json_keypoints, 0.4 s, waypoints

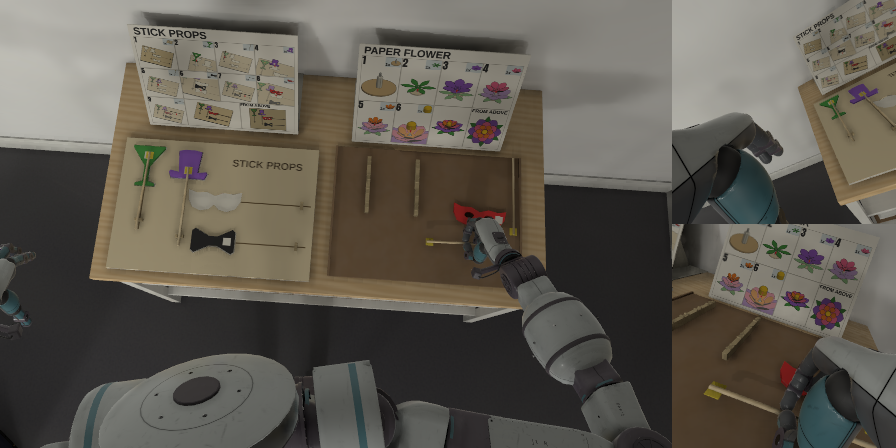R 420 -568 36, 6 28 -96, 98 -20 0, 0, tips 24 47 133, 27 67 136, 9 54 86. L 403 465 271, 0 0 -100, -100 0 0, 119, tips 21 14 152, 30 -130 154, 6 -130 154. Base. Camera 162 -167 1504, 23 -4 -97, -13 -99 1
{"right": {"points": [412.9, -602.0, 150.6, 409.8, -566.4, 35.6, 429.4, -570.5, 35.6], "thumb": [23.9, 46.8, 133.3], "index": [27.5, 66.9, 135.7], "middle": [9.0, 54.1, 86.2]}, "left": {"points": [403.0, 464.5, 391.1, 333.7, 465.0, 270.9, 472.7, 464.8, 271.2], "thumb": [21.4, 13.5, 151.9], "index": [29.9, -129.6, 153.6], "middle": [5.8, -130.1, 154.5]}, "base": [0.0, 0.0, 0.000]}

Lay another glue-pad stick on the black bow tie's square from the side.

{"right": {"points": [418.9, -592.8, 167.1, 415.8, -557.1, 52.1, 435.4, -561.2, 52.1], "thumb": [24.1, 48.5, 132.6], "index": [27.5, 64.3, 134.4], "middle": [9.0, 54.1, 86.3]}, "left": {"points": [403.9, 464.6, 391.1, 334.4, 464.5, 271.1, 473.4, 464.6, 271.1]}}
